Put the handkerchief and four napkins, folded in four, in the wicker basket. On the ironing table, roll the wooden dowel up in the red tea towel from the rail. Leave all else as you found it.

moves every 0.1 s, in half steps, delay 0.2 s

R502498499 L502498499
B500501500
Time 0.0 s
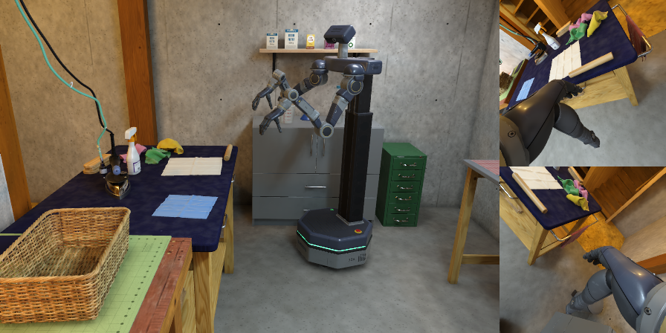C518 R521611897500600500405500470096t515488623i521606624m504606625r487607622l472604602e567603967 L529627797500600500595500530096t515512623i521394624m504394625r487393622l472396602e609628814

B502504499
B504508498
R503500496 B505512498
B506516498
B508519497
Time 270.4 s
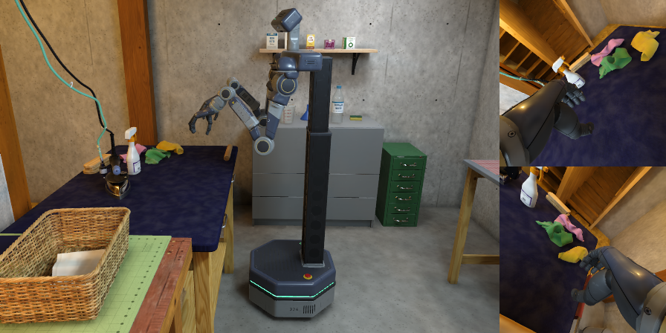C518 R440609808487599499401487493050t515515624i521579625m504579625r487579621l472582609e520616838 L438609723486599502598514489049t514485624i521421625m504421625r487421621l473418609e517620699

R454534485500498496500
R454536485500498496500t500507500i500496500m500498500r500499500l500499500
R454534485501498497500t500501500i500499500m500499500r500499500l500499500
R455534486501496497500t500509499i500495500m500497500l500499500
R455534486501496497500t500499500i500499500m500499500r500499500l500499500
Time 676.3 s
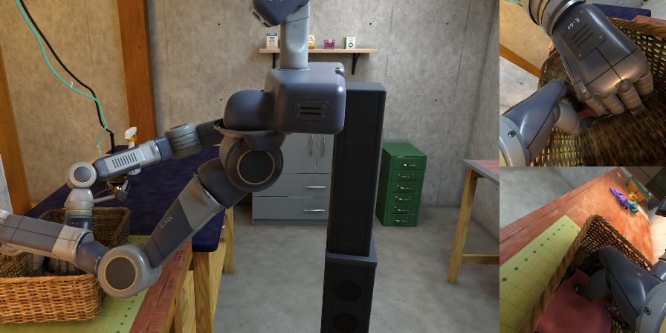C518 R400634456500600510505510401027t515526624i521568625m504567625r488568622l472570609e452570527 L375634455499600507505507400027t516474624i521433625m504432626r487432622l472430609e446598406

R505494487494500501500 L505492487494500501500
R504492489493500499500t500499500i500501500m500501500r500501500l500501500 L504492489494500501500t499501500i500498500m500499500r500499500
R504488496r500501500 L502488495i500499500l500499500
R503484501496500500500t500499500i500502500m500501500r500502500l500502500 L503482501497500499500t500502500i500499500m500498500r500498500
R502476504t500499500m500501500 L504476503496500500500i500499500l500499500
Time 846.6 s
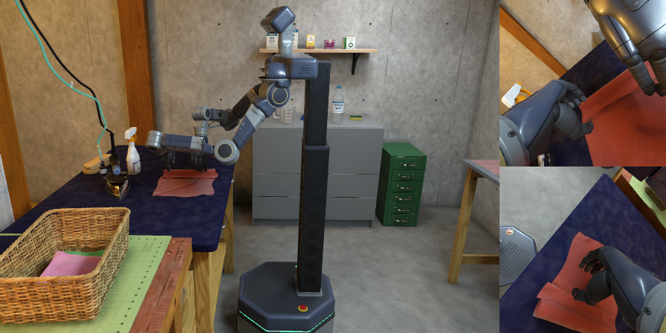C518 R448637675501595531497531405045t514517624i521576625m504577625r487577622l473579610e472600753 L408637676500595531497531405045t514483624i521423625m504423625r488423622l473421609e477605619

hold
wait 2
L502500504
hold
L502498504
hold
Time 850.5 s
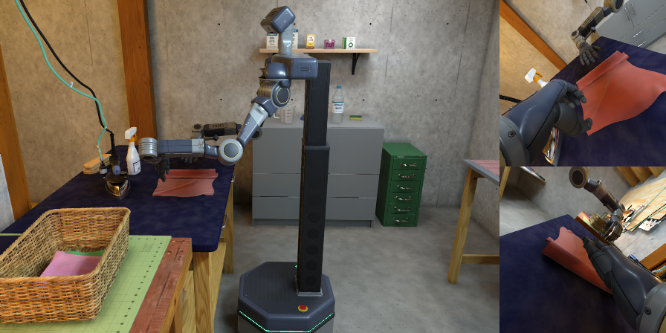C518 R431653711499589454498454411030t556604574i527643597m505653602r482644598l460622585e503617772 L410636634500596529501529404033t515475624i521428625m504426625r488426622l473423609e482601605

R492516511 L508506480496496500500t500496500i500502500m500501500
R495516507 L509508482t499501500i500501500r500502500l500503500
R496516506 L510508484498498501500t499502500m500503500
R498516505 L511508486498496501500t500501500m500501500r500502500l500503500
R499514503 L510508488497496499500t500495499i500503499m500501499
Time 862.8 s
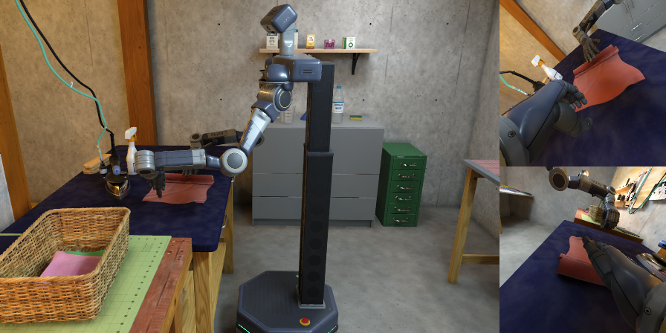C518 R443656683529585457475463411029t556604575i526641600m505653602r482645597l460623585e506619743 L413640601499597526506526404030t515475624i521431625m504431625r488430622l473428609e485603577

R502500530 B500515500
R502500530 B500514500
R503498528 B500513500
R503498525 B500512501
R503498525500502500500 B500512501
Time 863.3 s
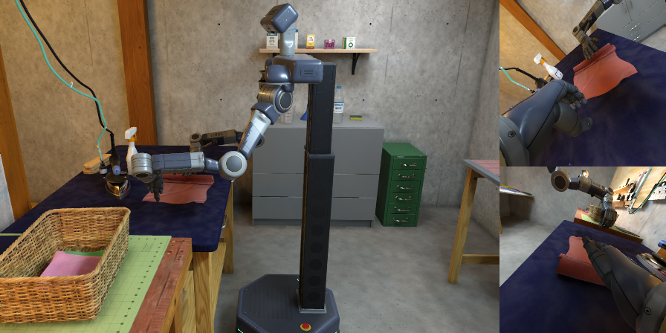C518 R443656683529585457475463411029t556604575i526641600m505653602r482645597l460623585e507619738 L412640593499597526506526404030t515475624i521431625m504431625r488430622l473428609e485603570

R503498523 B500511500
R503500519 B500509500
R502500517 B500508500
R503500514 B500507500
R502498513 B500505500
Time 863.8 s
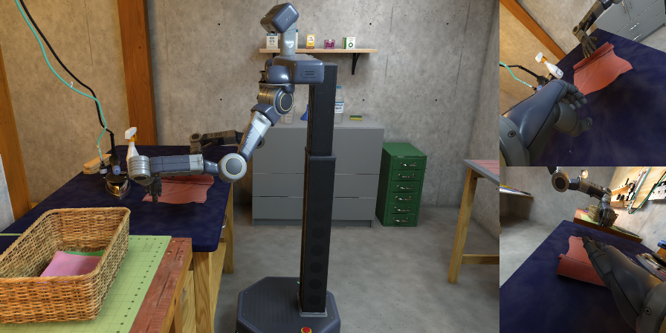C518 R443656682529585456475463411029t556604575i526641600m505653602r482645597l460623585e507619732 L412640586499597526506526404030t515476624i521431625m504431625r488430622l473428609e485603563

R503498510 B500504500
hold
R504500503 B500501500
hold
hold
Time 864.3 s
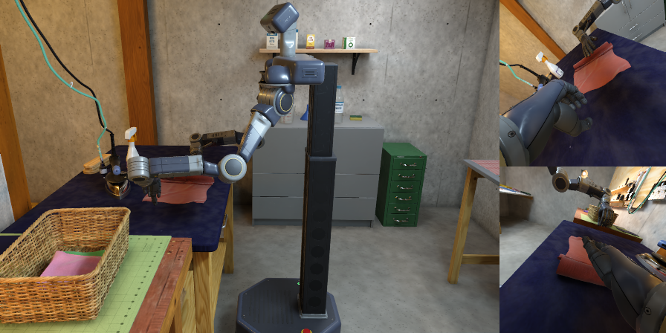C518 R443656682529585456475463411029t556604575i526642600m505653602r482645597l460623585e507618731 L412640585499597526506526404030t515476624i521431625m504431625r488430622l473428609e485603561

hold
hold
R502496517502498499500
R502494532506498499500
R501496533506498499500
R503496528506498499500
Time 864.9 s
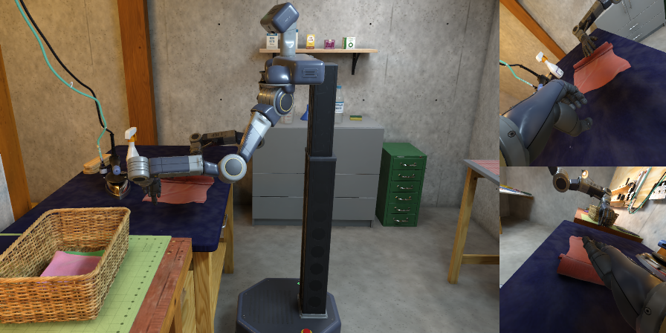C518 R443656685530586458475464410029t556604575i526642599m505653602r482645597l460623585e507618732 L412640585499597526506526404030t515476624i521431625m504431625r488430622l473428609e485603561

R502496521506496499500
R502498513506496499500
R503502505
R502506504
R501510502
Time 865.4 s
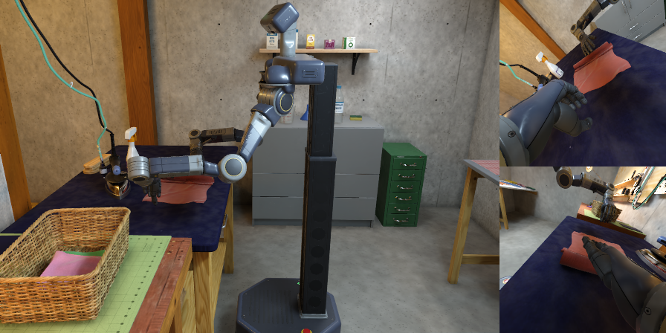C518 R443655691531588464477470407029t556604575i526642599m505653602r482645597l460623585e505617734 L412640585499597526506526404030t515476624i521431625m504431625r488430622l473428609e485603561

R503512501
R503508501
hold
hold
hold
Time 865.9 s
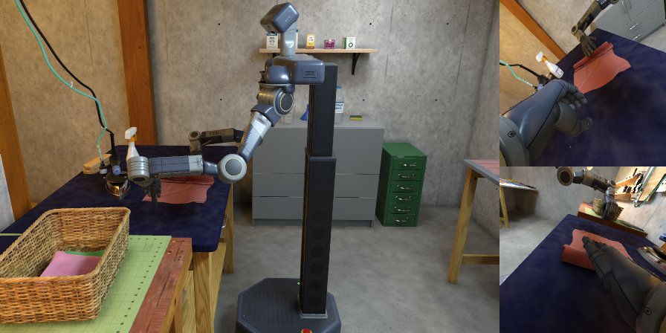C518 R443658691531588464477470407029t556604575i526642599m505653602r482645597l460623585e505617734 L412640585499597526506526404030t515476624i521431625m504431625r488430622l473428609e485603561

R503502501
R503504501
R502504499
R502506499
R503506501
R503506501
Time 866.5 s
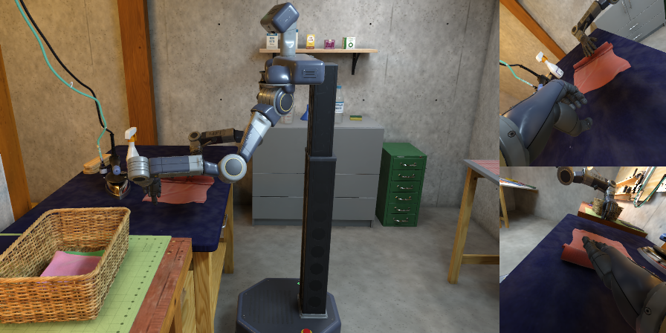C518 R443659691531588463477469408029t556604575i526642599m505653602r482645597l461624584e505617734 L412640585499597526506526404030t515476624i521431625m504431625r488430622l473428609e485603561

R502504495l499498503
R501504488l498497504
R502504486l498496504
R501504484l498495505
R501506484
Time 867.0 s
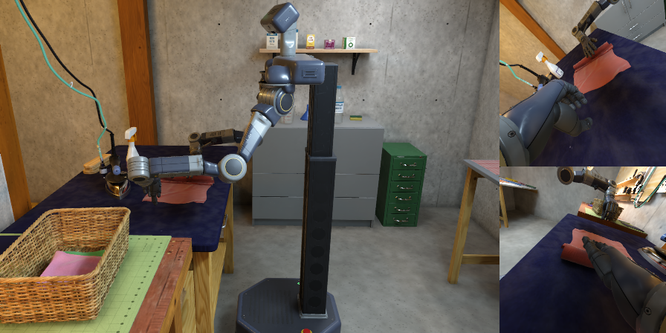C518 R442659689530588463478469408029t556604575i526642599m504653602r482645597l461625583e505617733 L412640585499597526506526404030t515476624i521431625m504431625r488430622l473428609e484603561

R502504486
R502504486l498497503
R502506486
R501504484
R501504484
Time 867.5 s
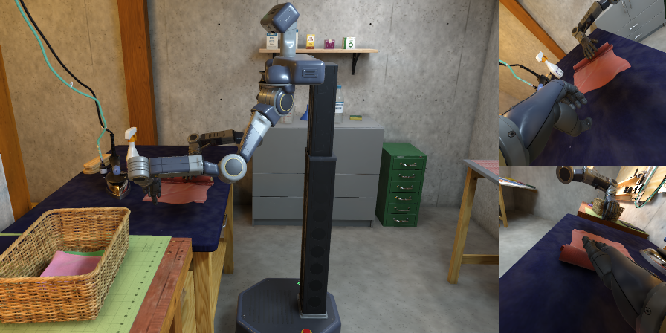C518 R442660685530588463478469408029t556604575i526642599m504653602r482645597l460622585e505617732 L412640585499597526506526404030t515476624i521431625m504431625r488430622l473428609e484603561

R501504484
R502504486l500499502
R502504486l500499501
R501504484l500499501
R503506483l500499501
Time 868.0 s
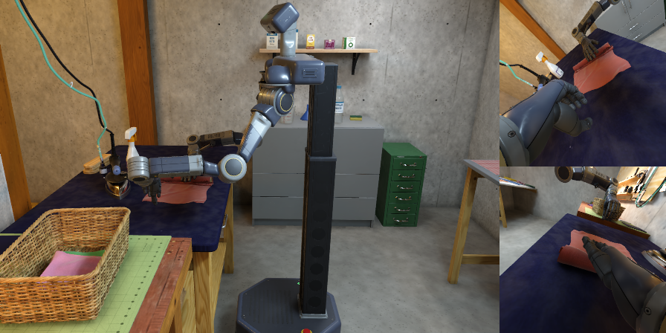C518 R441660681530588463477469408029t556604575i526642599m505653602r482645597l459622586e504618730 L412640585499597526506526404030t515476624i521431625m504431625r488430622l473428609e484603561

R503504483
R501504484
R501506484
R504506485
R504506485i500501498l500499501
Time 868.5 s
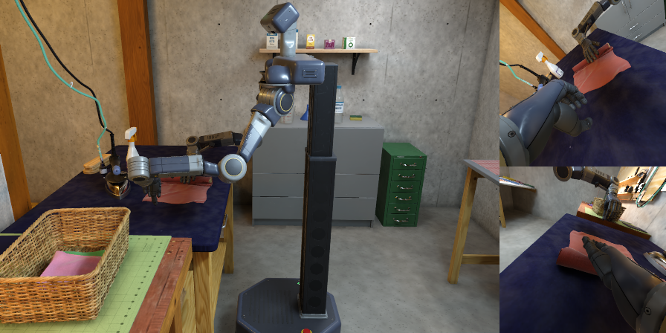C518 R441661676530588463477469408029t556604575i526642599m505653602r482645597l460622586e503618729 L412640585499597526506526404030t515476624i521431625m504431625r488430622l473428609e484603561

R503506483
R503506483i500502497
R503504483
R503504483i501503496l499500500
R501506484
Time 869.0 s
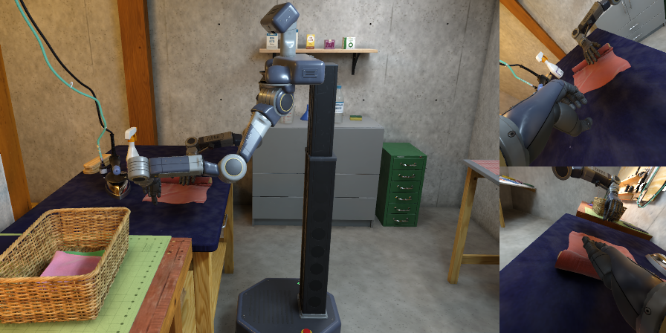C518 R440661672530588463477469408029t556604575i526641600m505653602r482645597l460622586e503618728 L412640585499597526506526404030t515476624i521431625m504431625r488430622l473428609e484603561

R502506486
R503504492
hold
hold
R504504498
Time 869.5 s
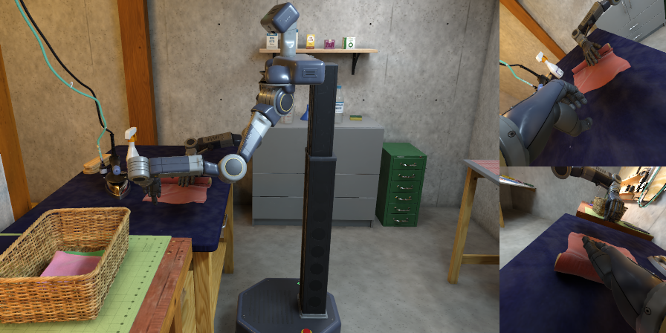C518 R440662669530588464478469407029t556604575i527641600m505653602r482645597l460623585e502618727 L412640585499597526506526404030t515476624i521431625m504431625r488430622l473428609e484603561

R503504492
R502504486498500496500
R503504483
R503504483498502496500
R502504481l501500500
R503504483498500496500
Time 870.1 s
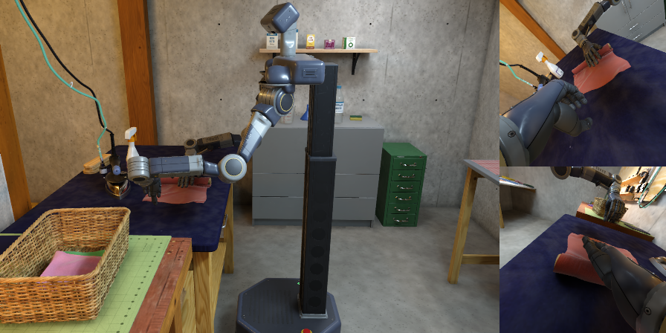C518 R440662666530588463477469408029t556604575i527641600m505653602r482645597l460623585e501618726 L412640585499597526506526404030t515476624i521431625m504431625r488430622l473428609e484603561

R503502483496500497500
R502502481
R502504481
R503504483497502499500l499500500
R502504481
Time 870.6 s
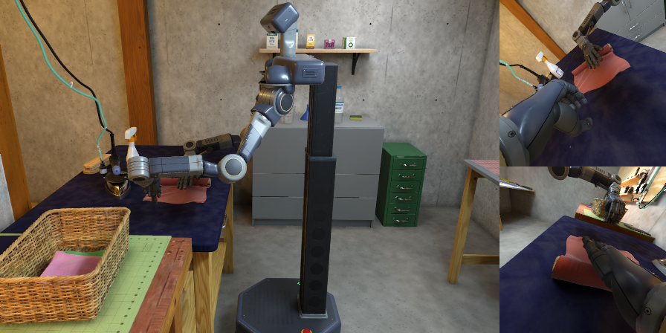C518 R440662661530587461477467408029t556604575i527641600m504653602r482645597l461623585e500618724 L412640585499597526506526404030t515476624i521431625m504431625r488430622l473428609e484603561

R502504481498500496500
R503506483
R503504483496500497500
R503504483
R503504483496500496500
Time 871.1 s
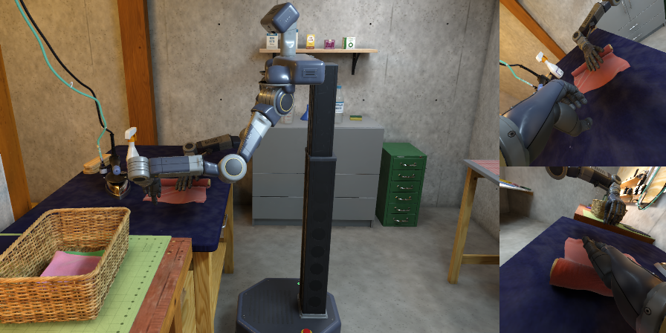C518 R439663656530587460476466409029t556604575i527641600m505653602r482645597l460623585e499619723 L412640585499597526506526404030t515476624i521431625m504431625r488430622l473428609e484603561

R502504481
R500504482
R501504484496502497500
R501504484
R503504483
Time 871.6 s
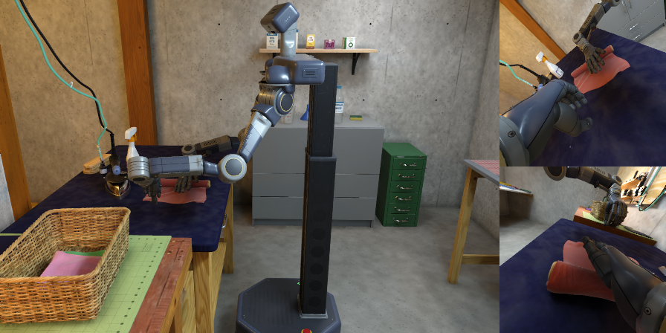C518 R439663650530586458476464410029t556604575i527641600m505653602r482645597l460623585e498618721 L412640585499597526506526404030t515476624i521431625m504431625r488430622l473428609e484603561

R503506483496500497500
R503506483
R504506480496500496500
R504506480
R505506482496500496500
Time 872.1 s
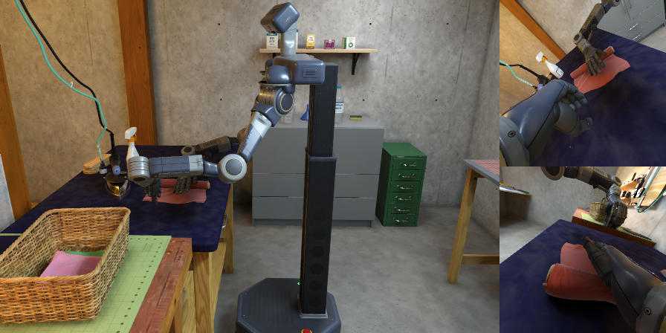C518 R438663646529585457476463410029t556604575i527641600m505653602r482645597l460623585e497618719 L412640585499597526506526404030t515476624i521431625m504431625r488430622l473428609e484603561

R505506482
R505506482495500494500
R505506482
R505506484
R505506491
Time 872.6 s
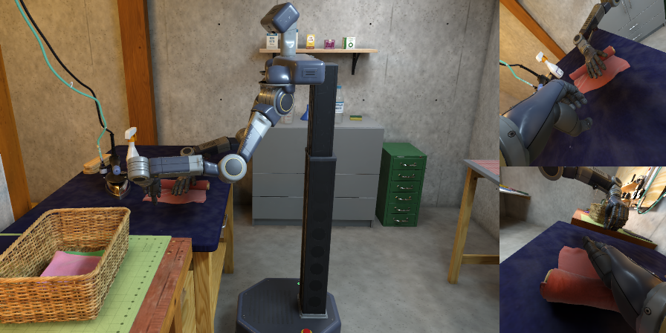C518 R438662640529584455475461411029t556604575i527641600m504653602r482645597l460623585e495618718 L412640585499597526506526404030t515476624i521431625m504431625r488430622l473428609e484603561

R505506497496500496500
hold
hold
R507502501
R507496501
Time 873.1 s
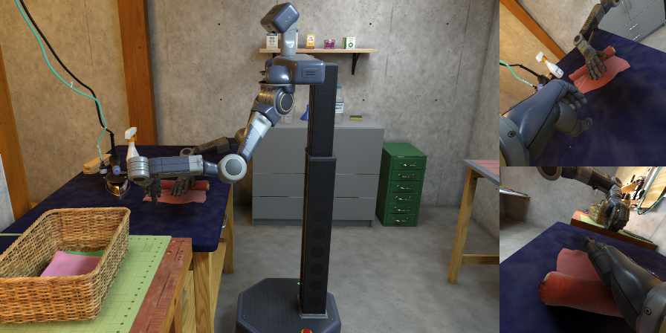C518 R438662638529584455475461411029t556604575i527641600m505653602r482645597l460623585e495618717 L412640585499597526506526404030t515476624i521431625m504431625r488430622l473428609e484603561

R505492502
R504488500
R504486500
R504486503
R503486510502500499500
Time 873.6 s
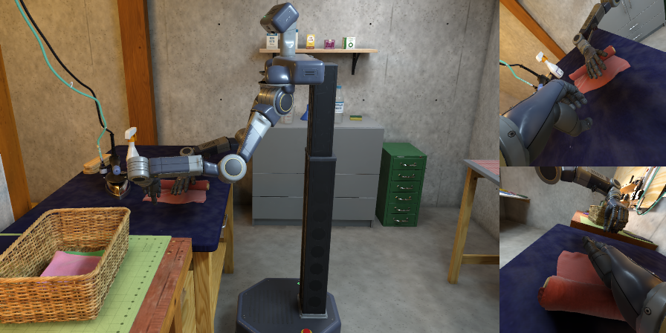C518 R438660638530583454475460412029t556604575i527641600m505653602r482645597l460623585e495618717 L412640585499597526506526404030t515476624i521431625m504431625r488430622l473428609e484603561

R503486519
R503486530502498499500
R504486540504498498500
R504486549504498498500
R506488553504498498500
